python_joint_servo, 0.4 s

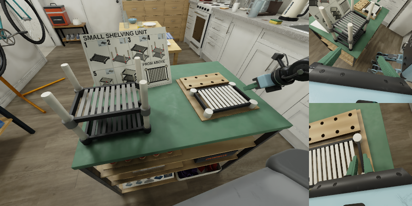R joints 108 94 -80 100 -96 51 12, 510 -591 76, 57 -3 -82, -6 -100 0, 17. L joints 72 62 3 124 -63 94 -17, 399 274 269, 22 -72 -66, -96 -29 -1, 110. Torso joints 335. Base. Head -17 46. Camera 214 -24 437, 66 -20 -72, -29 -96 0
right.servo_j([1.878, 1.639, -1.396, 1.739, -1.678, 0.899, 0.202])
right.gripper.move(0.017)
left.servo_j([1.259, 1.081, 0.055, 2.164, -1.107, 1.638, -0.293])
left.gripper.move(0.110)
torso.move(0.335)
base.move(0.000, 0.000, 0.000)
head.move(-0.299, 0.804)

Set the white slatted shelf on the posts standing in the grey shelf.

right.servo_j([1.860, 1.617, -1.407, 1.718, -1.691, 0.870, 0.209])
left.servo_j([1.261, 1.080, 0.053, 2.163, -1.107, 1.638, -0.294])
